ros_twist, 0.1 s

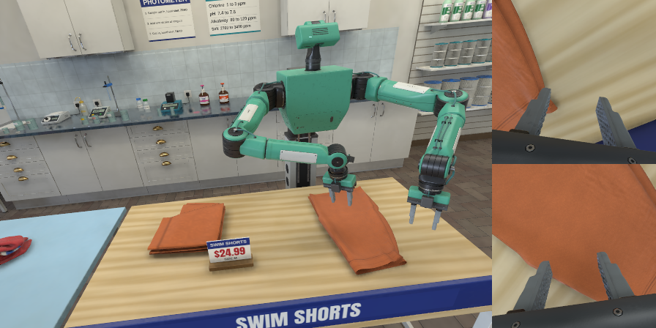R 540 -46 129, -4 20 -98, 70 71 11, 54. L 711 166 115, 13 -7 -99, 70 71 4, 55. Base. Camera 1348 -479 741, -90 8 -44, 12 99 -8

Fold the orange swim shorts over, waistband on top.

right_twist: {linear: {x: 0.167, y: -0.072, z: -0.011}, angular: {x: 0.01, y: 0.08, z: -0.58}}
right_gripper: {position: 0.052}
left_twist: {linear: {x: 0.020, y: -0.095, z: -0.013}, angular: {x: -0.08, y: -0.03, z: -0.64}}
left_gripper: {position: 0.052}
cmd_vel: {linear: {x: 0.000, y: 0.000}, angular: {z: 0.00}}
